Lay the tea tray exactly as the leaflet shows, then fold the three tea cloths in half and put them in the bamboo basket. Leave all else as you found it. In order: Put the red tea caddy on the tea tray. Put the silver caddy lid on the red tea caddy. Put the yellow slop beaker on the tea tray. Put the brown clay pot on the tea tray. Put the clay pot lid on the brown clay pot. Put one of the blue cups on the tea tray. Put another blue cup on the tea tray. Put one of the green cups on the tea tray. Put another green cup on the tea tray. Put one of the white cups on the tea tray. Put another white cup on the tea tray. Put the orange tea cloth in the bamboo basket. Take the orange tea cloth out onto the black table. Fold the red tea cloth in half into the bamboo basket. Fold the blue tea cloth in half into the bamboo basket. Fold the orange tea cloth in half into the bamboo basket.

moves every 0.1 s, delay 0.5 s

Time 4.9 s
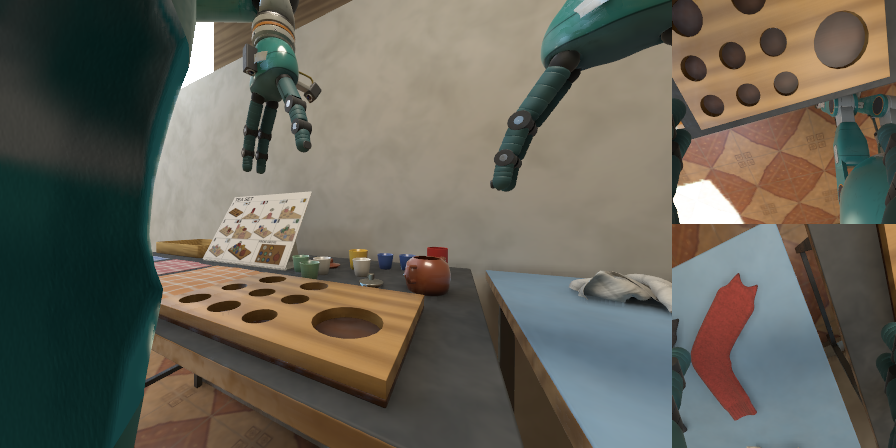C501 R555489294501600500434500575126t500425646i512574647m488574647e595442233 L477477330500600499567499425126t500575645i512426647m488426647e405433312 E548500

hold
R500497500e500502502 L500498500
R500491500e501504503 L500492500e499495502
R500484500e500501504 L499484499e498489503
R499477500501500499500e498495503 L499478499501500499500e498485504
R499472499e496490502 L499473500e498483505
R499473499e495487501 L499473500e499482506
R500476500e494484499 L500476499500500500500e499482506
R500478500500500499500e494483498 L500478499e499482505
R499481500e494483497 L500481500e498484506
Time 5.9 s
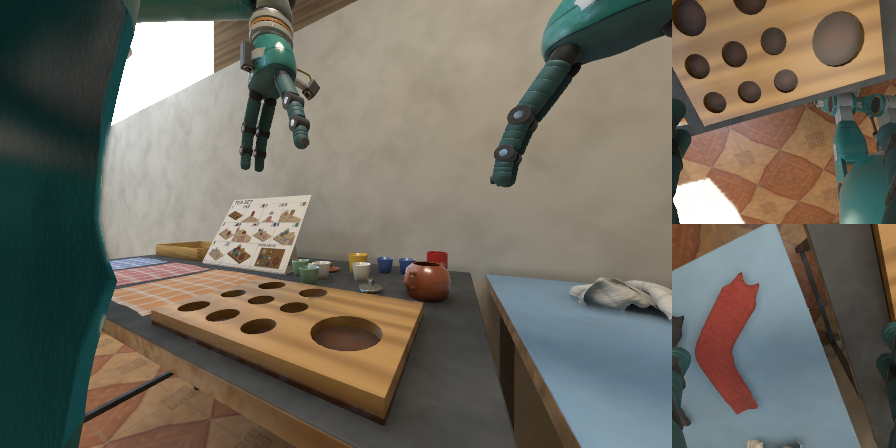C501 R556478296501600501434500575126t500425646i512574647m488574647e595439235 L478467332501600500566499425126t500575645i512426647m488426647e406425317 E548500

R499480500e493483496 L499480500501500499500e499487508
R499479500501500500500e492483495 L499480499e499490510
R500480500e490483494 L499481500e502493514
R500481500500500500500e488483494 L500481500e507502521
R500484500e486486494 L501483501e512511524
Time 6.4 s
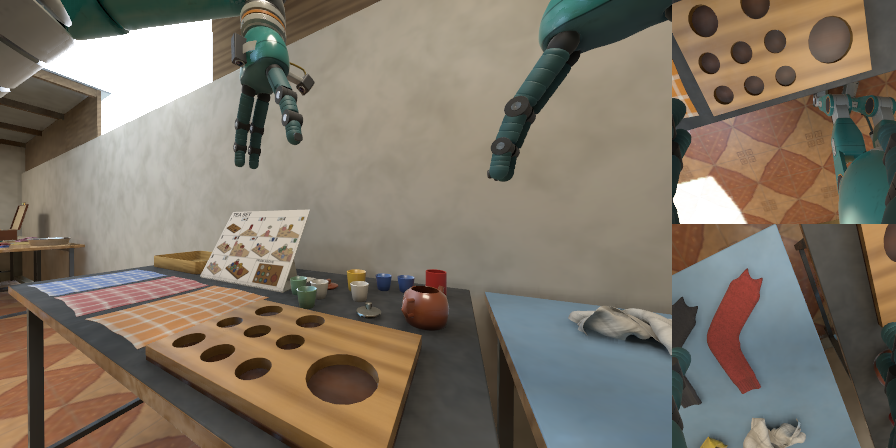C500 R554485291502600501434501575126t500425646i512574647m488574647e590450231 L475474327501600501566499425126t500575645i512426647m488426647e403436315 E548500

R501490501499500501500e485491494 L502488502499500501500e515513522
R502496502499500501500e484496495 L501495502498499502500e512509513
R502505502498500501500e491506499 L503501502499500502500e508504507
R502505501499500501500
R501503500
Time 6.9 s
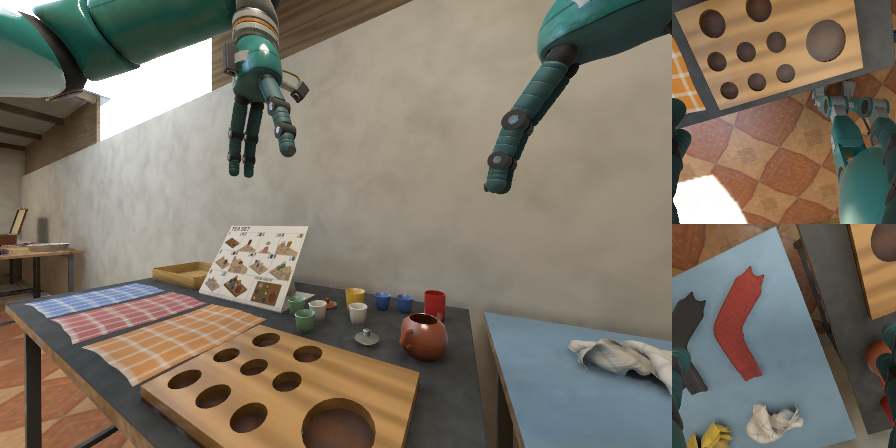C500 R553487292502600502434500576126t500425646i512574647m488574647e583454228 L474475328502600502565500424126t500575645i512426647m488426647e405448325 E548500

hold
hold
E488500
hold
hold
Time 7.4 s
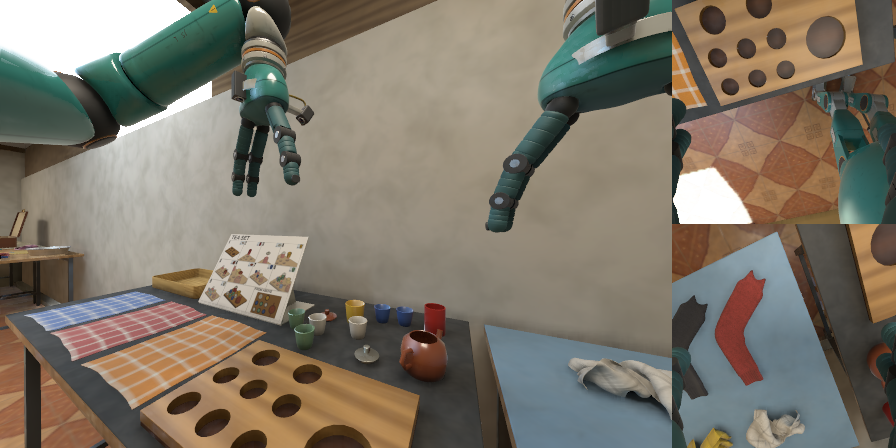C501 R554500292500600499434501575126t500425646i512574647m488574647e579467227 L475487329500600499566500425126t500575645i512426647m488426647e409463328 E548500

hold
hold
hold
E499503
E499521
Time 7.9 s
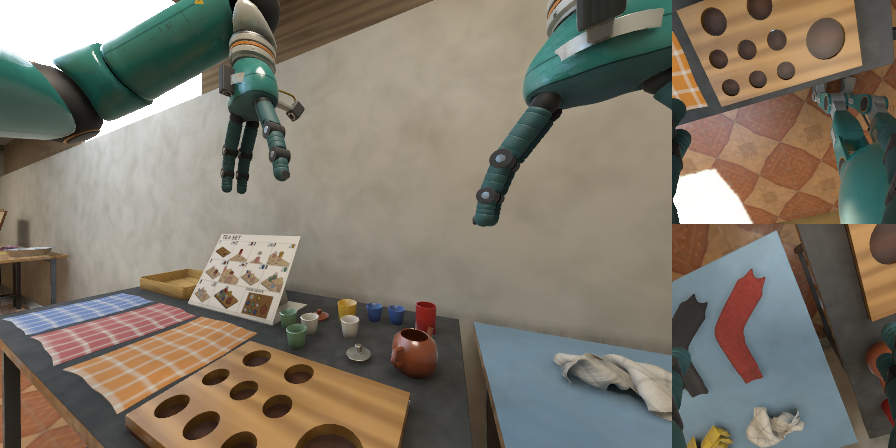C501 R550498292501600500432500573126t500425646i512574647m488574647e578466228 L471486326500600500568500427126t500575645i512426647m488426647e405462324 E546500

E500550
E500577
E500588
E500577
E500549
hold
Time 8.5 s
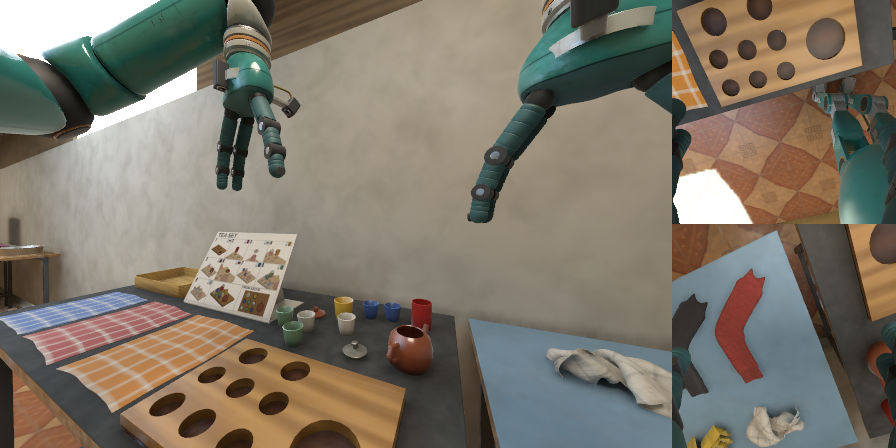C501 R549498293501600500431500572126t500425646i512574647m488574647e578465229 L470486326500600500569500428126t500575645i512426647m488426647e403462323 E546503

L500500500
hold
hold
hold
hold
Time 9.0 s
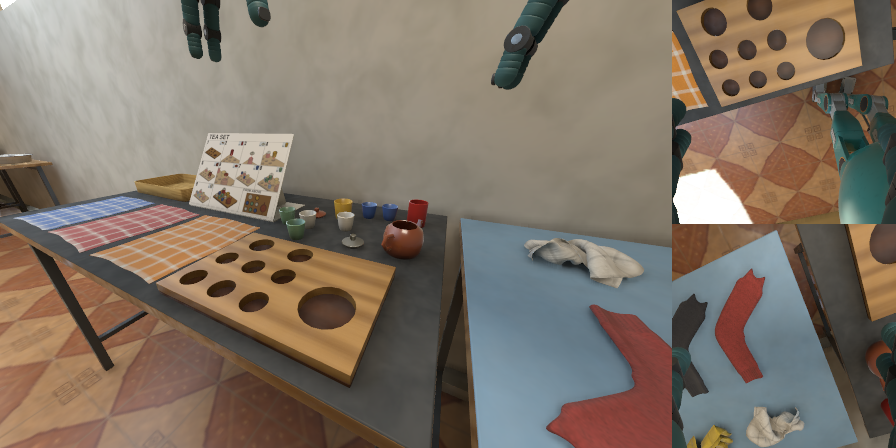C523 R547485295501600500431500572126t500425646i512574647m488574647e576453232 L467473328500600500570500428126t500575645i512426647m488426647e401449324 E546525

hold
B500502501
B501506503
B502510505
B503513507
B504517509
B504520511
B504523513
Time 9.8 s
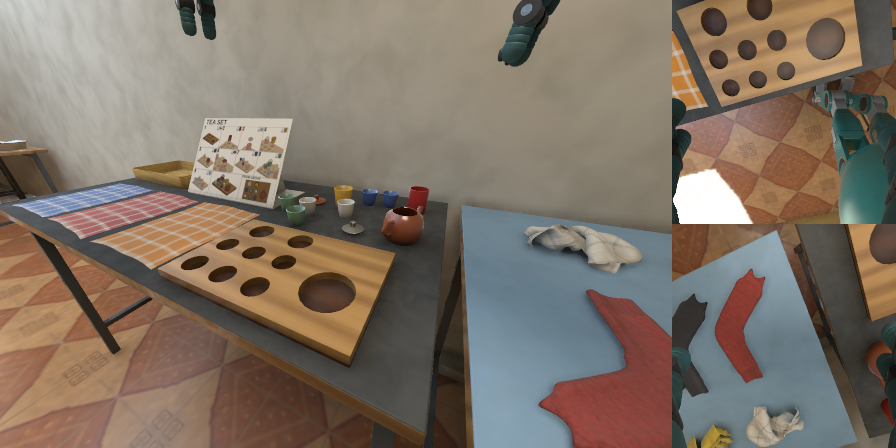C526 R552485295501600500431500572126t500425646i512574647m488574647e580452232 L472473327500600500570500428126t500575645i512426647m488426647e405449324 E546526

B505526515
B506528516
R500500501 B506531517
B507533518
B507535519
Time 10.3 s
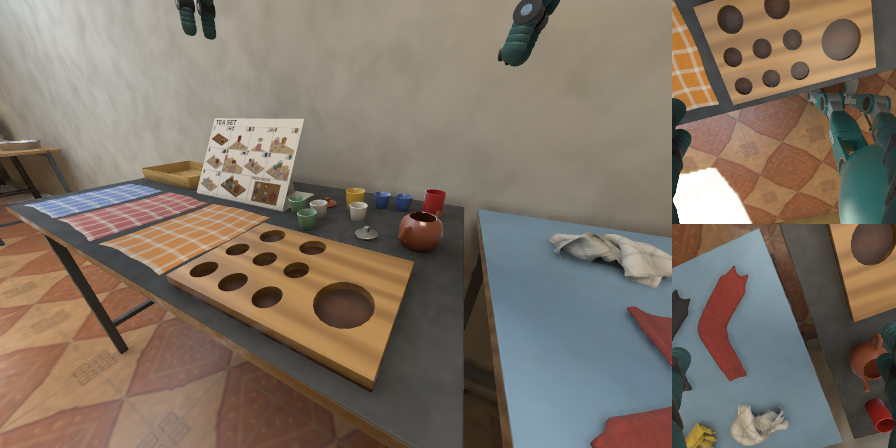C526 R551485297501600500430500571126t500425646i512574647m488574647e579453236 L470473329500600500570500429126t500575645i512426647m488426647e402449326 E546526

B507536520
B507537520
B507537520
B507538521
B507538521
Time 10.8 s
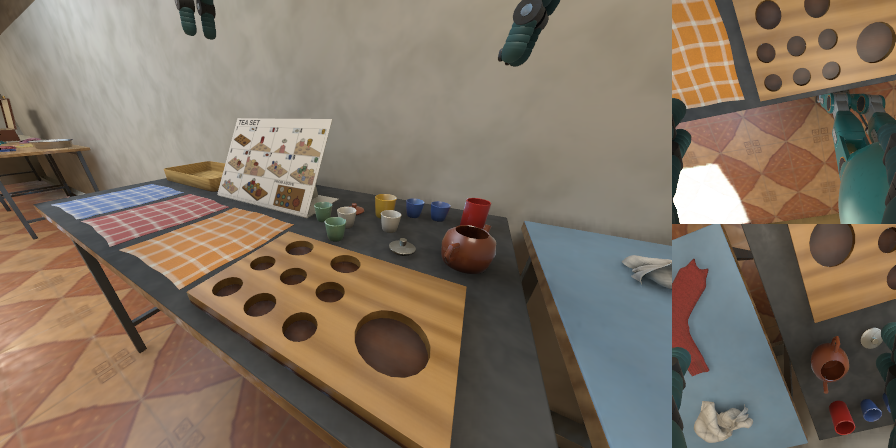C526 R546489296501600500430500572126t500425646i512574647m488574647e574457236 L466477328500600500570500429126t500575645i512426647m488426647e398453326 E546526

B508538521
B507537520
B507536520
B507534519
B506532518
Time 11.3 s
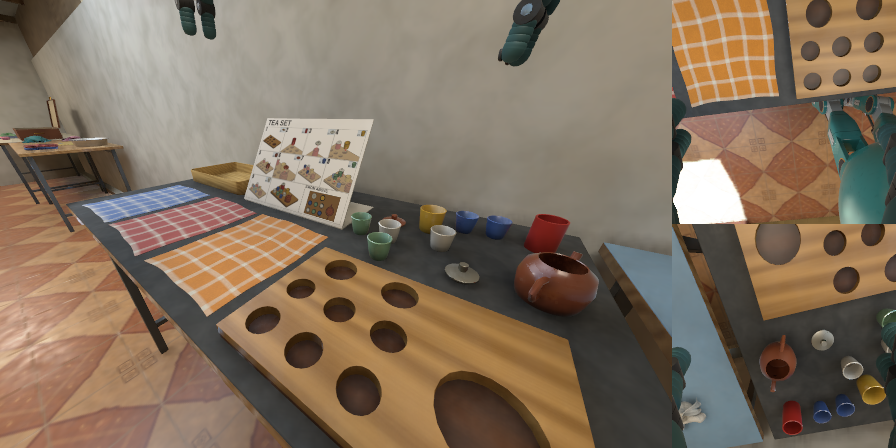C526 R547486296501600500429500571126t500425646i512574647m488574647e575454236 L466474327500600500571500429126t500575645i512426647m488426647e397450324 E546526

B506530516
B506527515
B505525514
B504522512
B504519510
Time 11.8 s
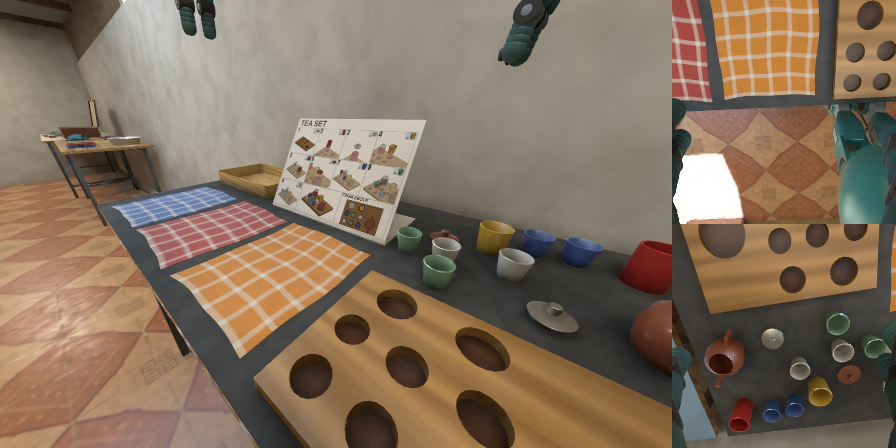C526 R551490299501600500430501571126t500425646i512574647m488574647e579458238 L470478330500600500571500429126t500575645i512426647m488426647e402454327 E546526

B503515509
B502511507
B502508504
B501505502
hold
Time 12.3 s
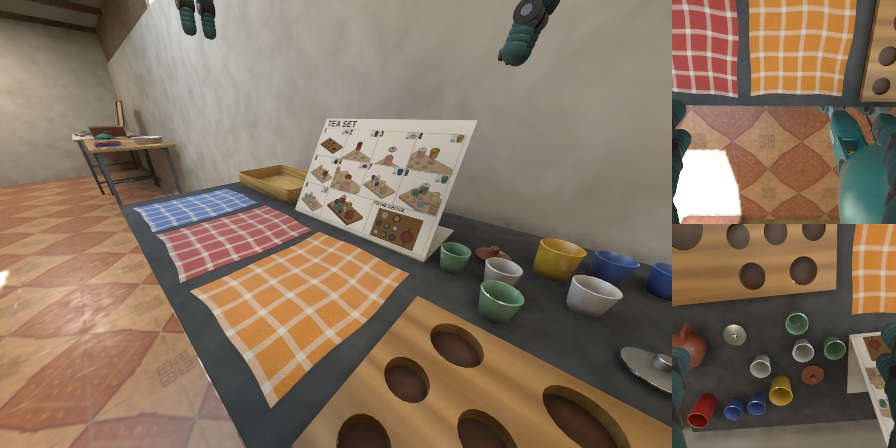C526 R549487297501600500430501571126t500425646i512574647m488574647e578454235 L469475328500600500571500429126t500575645i512426647m488426647e401451324 E546526

hold
hold
E494501
E474508
E443517
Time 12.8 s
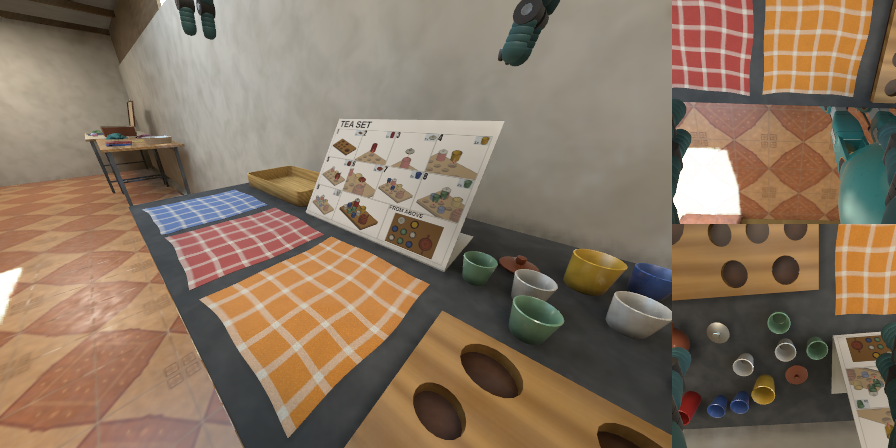C526 R549487295501600500430501571126t500425646i512574647m488574647e579455232 L469475327500600500570500429126t500575645i512426647m488426647e403451322 E546526

E410527
E382535
E366540
E365541
E377537
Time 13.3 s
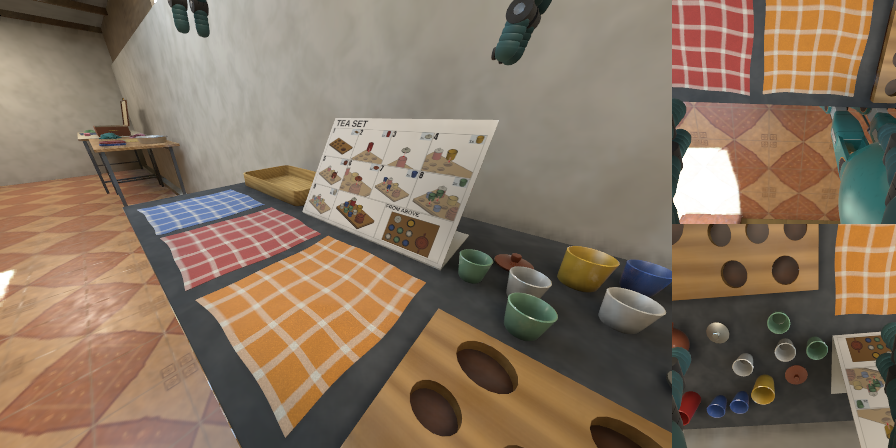C526 R549487295501600500429500570126t500425646i512574647m488574647e579455233 L468475326500600500571500430126t500575645i512426647m488426647e402451321 E542527

E401530
E436519
hold
hold
hold
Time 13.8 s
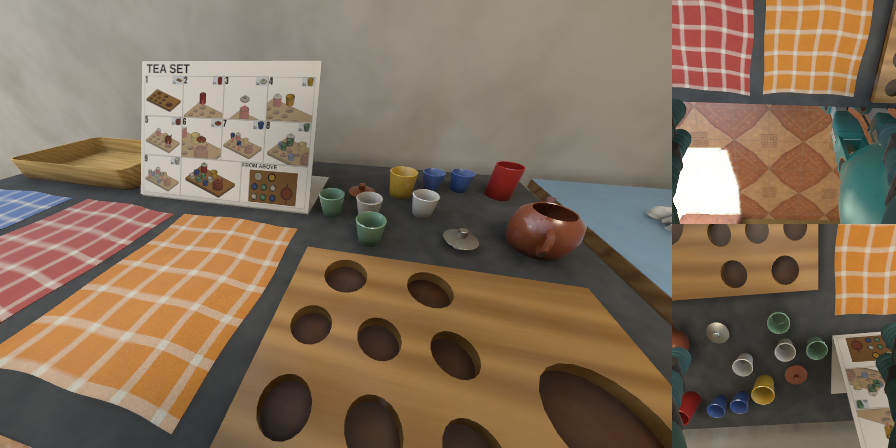C535 R507483312501600500403500526126t500425646i512574647m488574647e565451273 L422471299500600500597500475126t500575645i512426647m488426647e367447261 E505538

hold
hold
hold
hold
R500506501499500500500e498508504 L500505501499500500500
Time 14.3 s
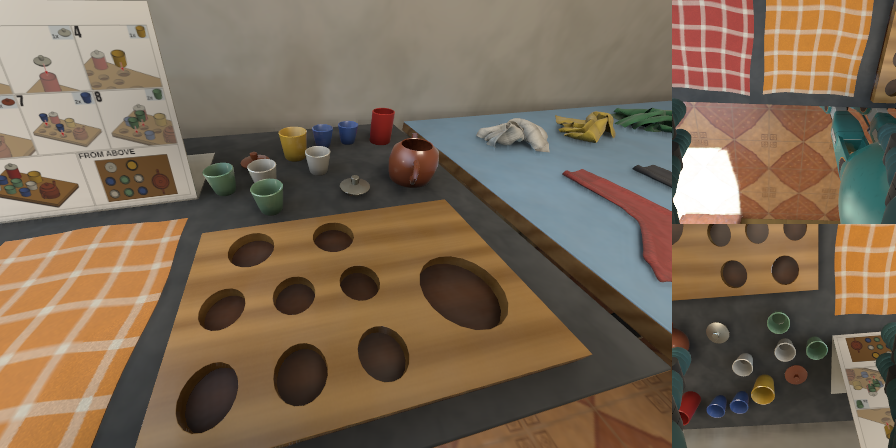C543 R473480310500600501402500482126t500425646i512574647m488574647e542448298 L402468261500600500598500518126t500575645i512426647m488426647e368444204 E489543

R500515502498500500500e496523511 L499513503498500500500e498508504
R499525503498500499500e495537518 L499522504498500499500e498511501
R499527502e495538520 L499525502499500499500e504499487
R500525500500500500500e499531518 L501526500e518473471
R501518498e501522515 L502520498501500501500e525468471
R502516498e500518512 L502516498e521486482
R500517499501500500500e500518511 L500517500e515502489
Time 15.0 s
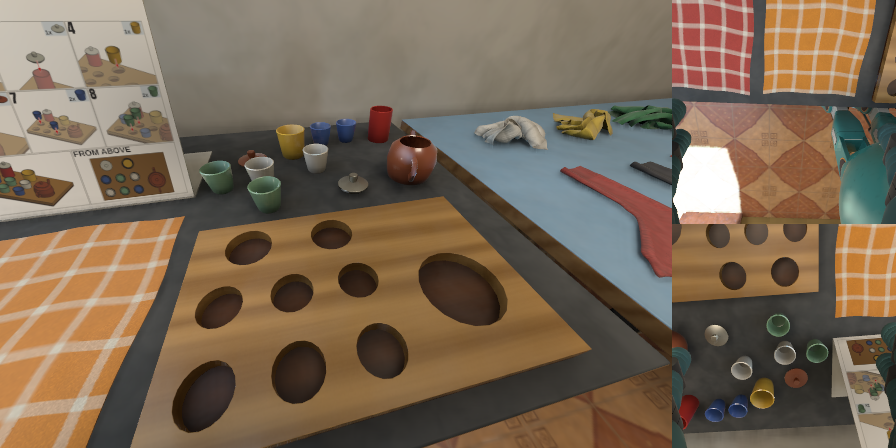C543 R470485308501600498402500481126t500425646i512574647m488574647e538457302 L399472259501600498598500520126t500575645i512426647m488426647e366447201 E489543

R499517500e499518510 L499518500501500500500e511511492
R500516499501500500500e499518508 L500517498e508516493
R501515498e499517507 L500516498501500500500e506518494
R500514499501500500500e499517506 L500516498501500500500e504521496
R500511500e497515505 L500512499501500500500e502522498
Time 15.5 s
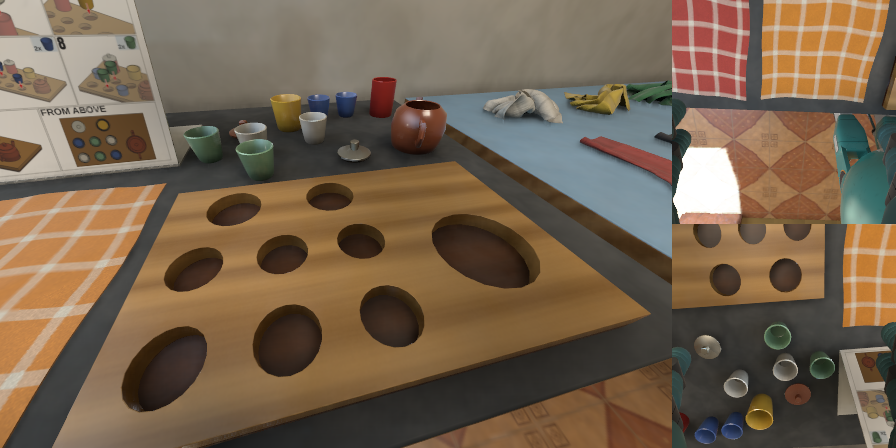C542 R470482310501600498402500481126t500425646i512574647m488574647e538455311 L399469261500600497598500519126t500575645i512426647m488426647e374423193 E489543

R500503499501500500500 L500505499501500500500e500515499
L500500499
hold
hold
hold
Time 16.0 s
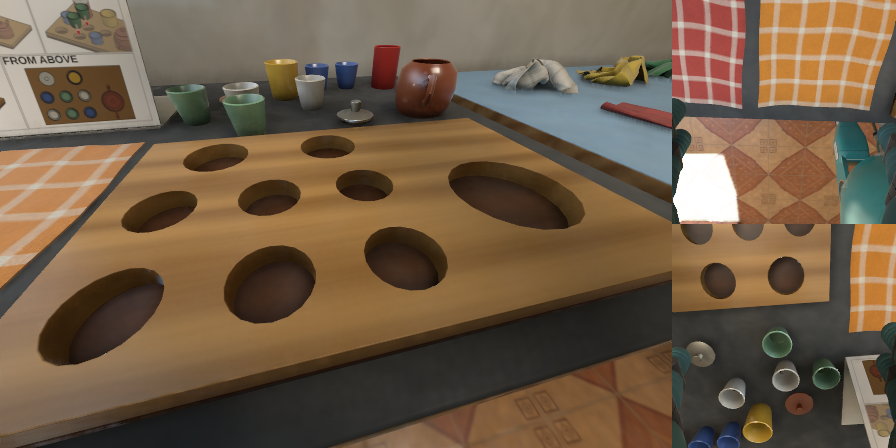C543 R473480311500600500402500480126t500425646i512574647m488574647e540454317 L403468261500600499598500520126t500575645i512426647m488426647e382423190 E489543

hold
E503488
E508462
E515432
E519413
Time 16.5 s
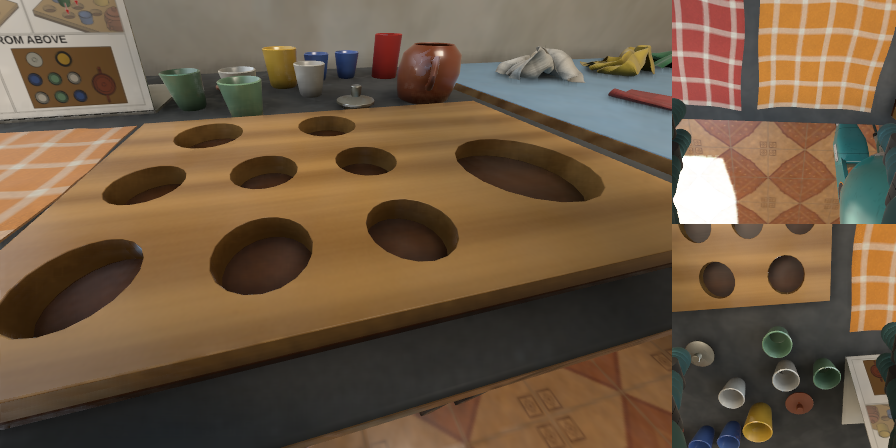C544 R470472312500600501402501481126t500425646i512574647m488574647e536446318 L399460263500600500598500519126t500575645i512426647m488426647e377416192 E489543

E519415
E514438
hold
hold
hold
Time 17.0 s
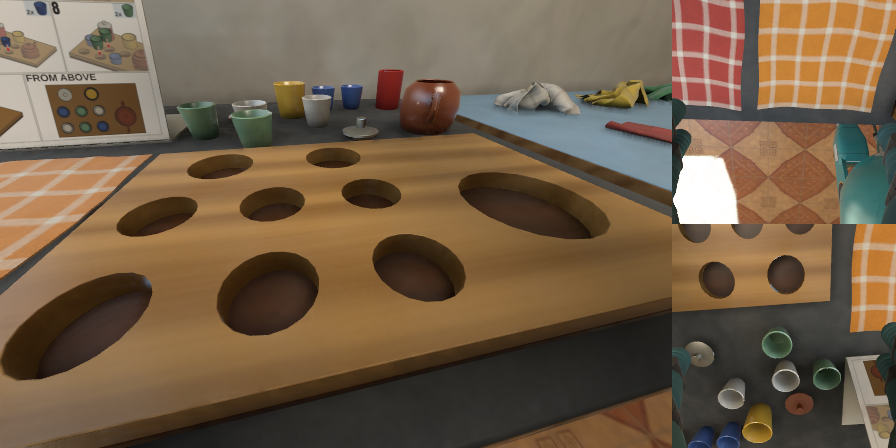C537 R472474311500600501401501483126t500425646i512574647m488574647e539448316 L400462264500600500599500517126t500575645i512426647m488426647e377418194 E491532

hold
hold
hold
R503501504t500501500i500499500m500499500e505496500
R506502508501500500500t500510500i500490500m500490500e510493500
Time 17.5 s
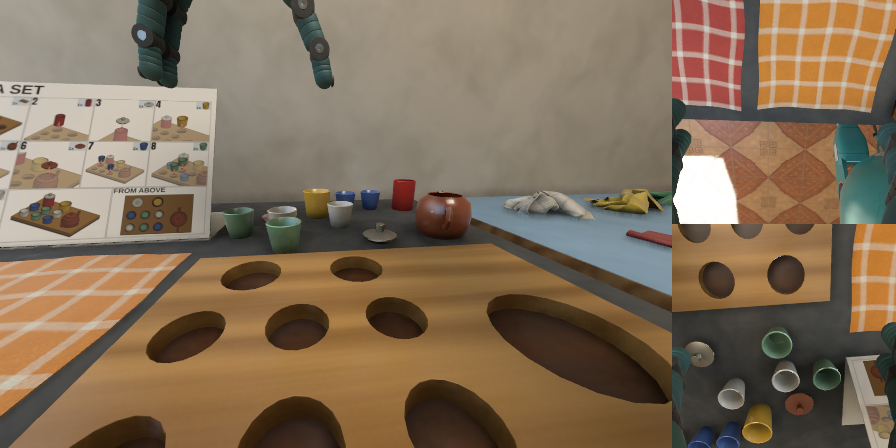C518 R480477310501600501400501492126t500425646i512574647m488574647e547451309 L404465269500600500600500509126t500575645i512426647m488426647e375421201 E494517

R510503511t500512500i500488500m500488500e513494501
R512505514501500500500t500511500i500489500m500489500e517493501
R515505519502500500500t500508499i500490499m500490499e523486499
R518504523503500501500t500506500i500489500m500489500e525482498
R522507526t500506500i500489500m500489500e527486498
R525509529502500500500t500506500i500489500m500489500e526486495
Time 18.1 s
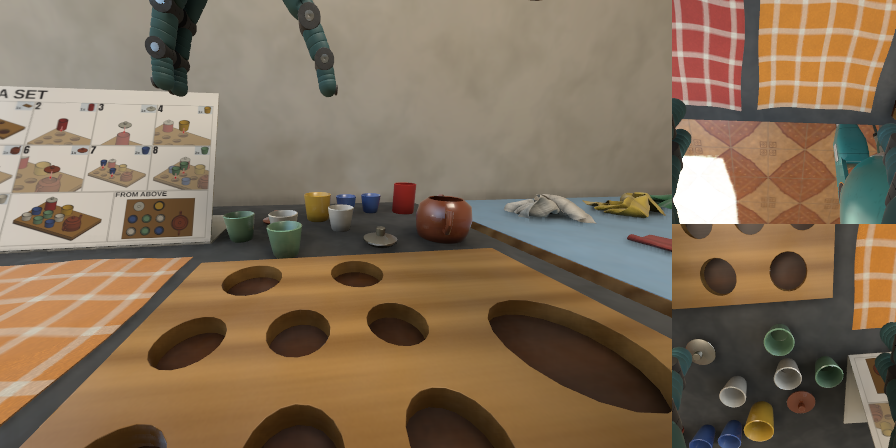C517 R483483312501600501400501490120t500431646i512568647m488568647e552455310 L406471268500600500599500510126t500575645i512426647m488426647e378427200 E494517

R525507532504500501500t500507500i500496500m500496500e526487495
R527510533503500501500t500508500i500496500m500496500
R528509534503499500500t500508500i500497500m500497500
R528510535503499500500t500503500i500493500m500493500
R527509534504500500500t500499500i500498500m500498500
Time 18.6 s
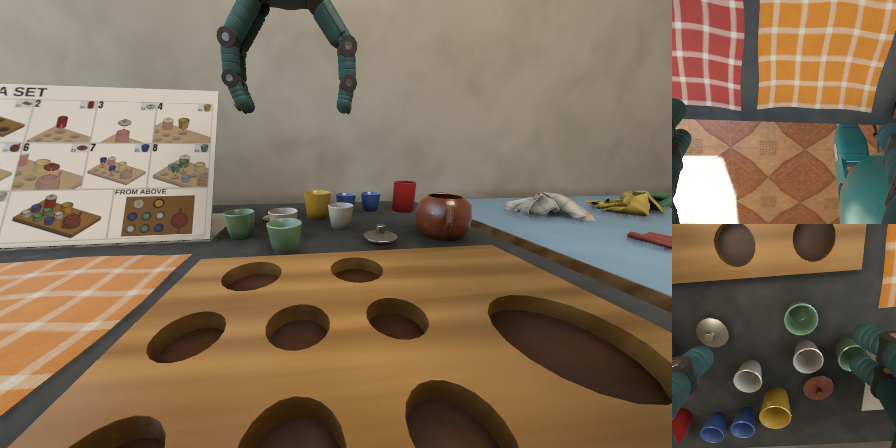C517 R492481325500600505400500492091t500443646i512551647m488551647e564440308 L404465269500600500600500508126t500575645i512426647m488426647e375421202 E494517

R528509534504500500500t500499500
R528508534504500501500t500511499i500493499m500493499
R527509534503500501500t500503500i500501500m500501500
R528509534503500500500i500502500m500502500e510504498
R527509534504500500500t500497500e507503499 L500500500
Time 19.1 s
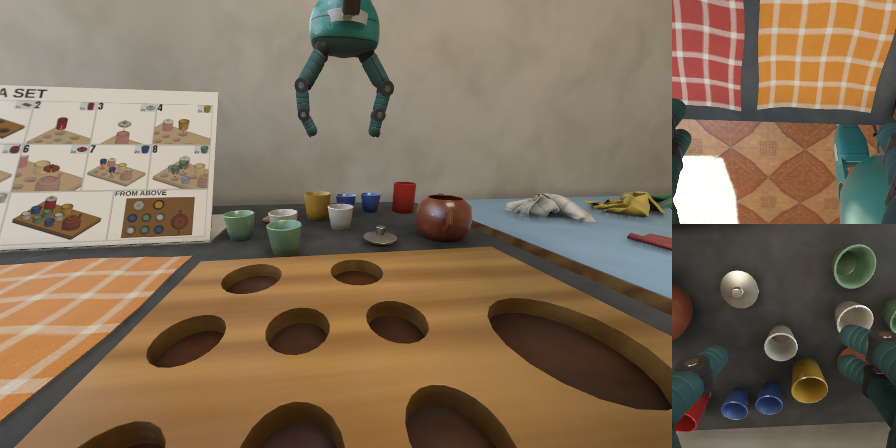C517 R505489344499599510401500489075t500452646i512544647m488544647e573447308 L403468268500600500599500510126t500575645i512426647m488426647e375424200 E494517

R527508533504500500500e507508499
R527508532503500500500
R524508530503500500500
R522508528503500500500
R520507525503500501500
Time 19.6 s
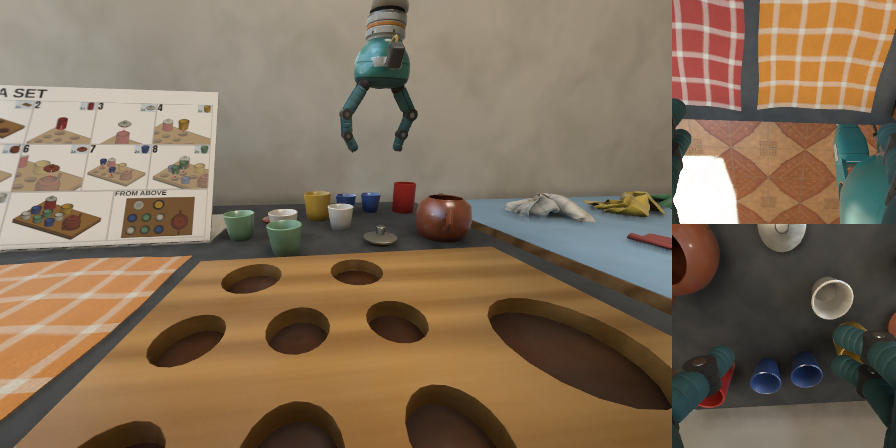C517 R520494363498599516401500489072t500455646i512543647m488543647e579450308 L403468268500600500599500510126t500575645i512426647m488426647e375425200 E494517

R518506522503500500500
R516505519502500500500
R513505517502500500500
R511504514
R509503511501500500500
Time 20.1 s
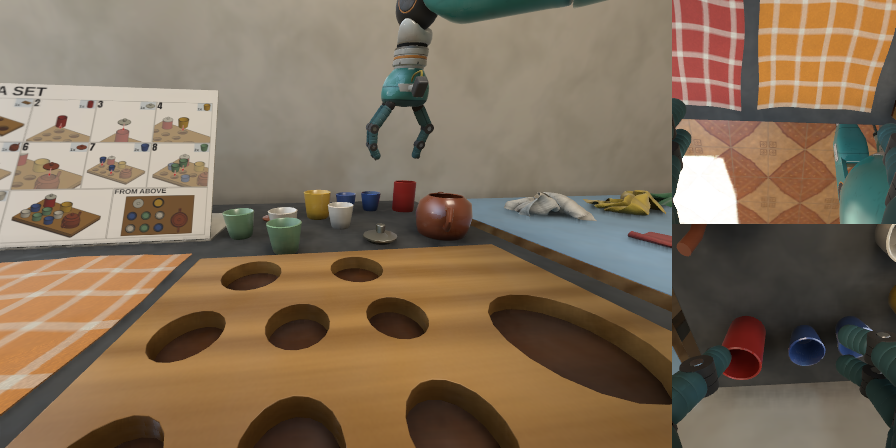C517 R537495379498598522400500491074t500454646i512545647m488545647e581450307 L404465269500600500600500508126t500575645i512426647m488426647e375421202 E494517

R507502509501500500500
R505502506
R502501503501500500500
hold
hold
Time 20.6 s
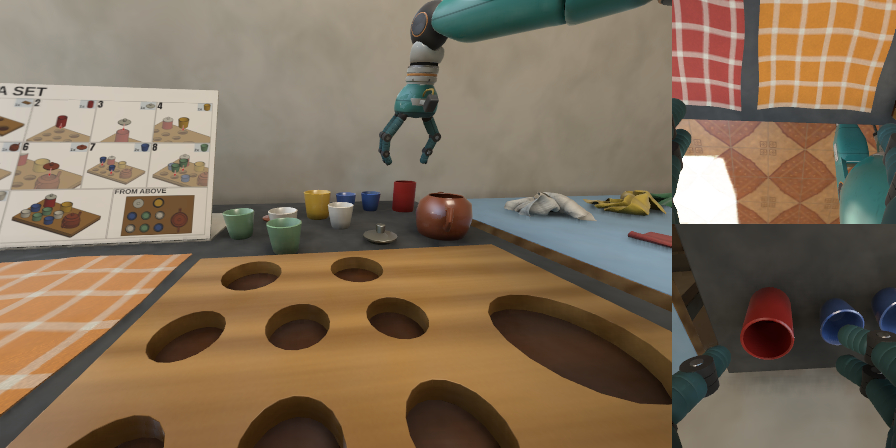C517 R545498388498597525400500490074t500454646i512545647m488545647e579452308 L404465269500600500600500508126t500575645i512426647m488426647e375421202 E494517

hold
R501504501
R502510502
R502515503
R503519504
